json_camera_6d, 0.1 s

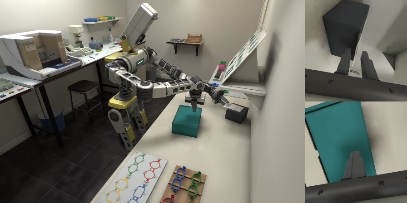R 258 51 1140, 11 73 68, 94 15 -32, 0. L 526 15 1317, 40 58 -71, 5 -79 -61, 22. Base. Camera 736, -2 -88 -48
{"right": {"position": [0.258, 0.051, 1.140], "rotation": [0.335, -0.670, 0.662, 0.935, 0.153, -0.319], "gripper": 0.000}, "left": {"position": [0.526, 0.015, 1.317], "rotation": [0.915, -0.212, 0.342, 0.046, -0.790, -0.611], "gripper": 0.022}, "base": [0.000, 0.000, 0.000]}

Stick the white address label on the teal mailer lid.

{"right": {"position": [0.257, 0.051, 1.140], "rotation": [0.335, -0.670, 0.662, 0.935, 0.153, -0.319], "gripper": 0.000}, "left": {"position": [0.526, 0.016, 1.318], "rotation": [0.915, -0.213, 0.341, 0.047, -0.785, -0.618], "gripper": 0.000}, "base": [0.000, 0.000, 0.000]}
